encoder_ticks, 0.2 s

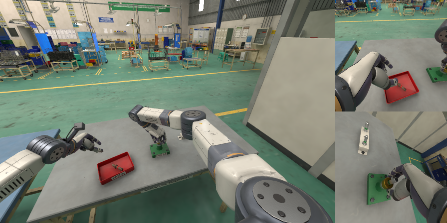R joints 76 36 -86 52 72 -116 161, 575 -406 88, -1 0 -100, -83 -56 1, 22, tips 10 28 123, 25 68 125, 6 62 124, -10 43 56, -22 42 51. L joints 77 14 -82 75 62 -43 68, 654 -116 189, -9 -57 -82, -98 18 -1, 22, tips 15 -21 124, 15 -73 126, 6 -43 74, -10 -40 66, -22 -39 60. Torso joints 760. Base. Camera 115 -59 645, 63 -58 -52, -67 -74 0
2910,2453,1071,2643,2865,733,3877,22,10,28,123,25,68,125,6,62,124,-10,43,56,-22,42,51,2922,2212,1114,2906,2756,1555,2819,22,15,-21,124,15,-73,126,6,-43,74,-10,-40,66,-22,-39,60,760,0,0,2048

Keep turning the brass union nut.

2914,2466,1059,2671,2838,755,3826,24,10,26,123,25,70,125,6,64,124,-10,43,56,-21,42,51,2922,2208,1114,2899,2759,1556,2816,22,15,-21,124,15,-73,126,6,-43,75,-10,-40,66,-22,-39,60,760,0,0,2048
